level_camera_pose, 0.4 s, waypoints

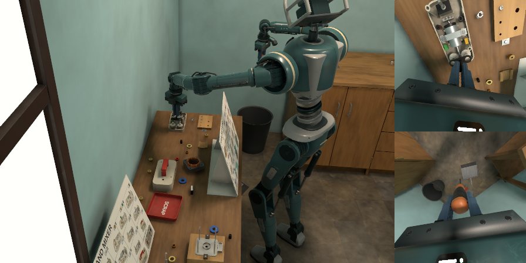R 398 1046 2288, 1 100 1, -58 1 -82, 30. L -89 1175 1882, 1 100 1, 83 0 -57, 6. Base. Camera 1275, 1 56 83, 100 -2 0
R600761822501600501442501418030 L478794721501600501583500443006 B500500500

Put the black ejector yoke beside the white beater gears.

R600761822501600500442501418000 L478796721501600501583500444000
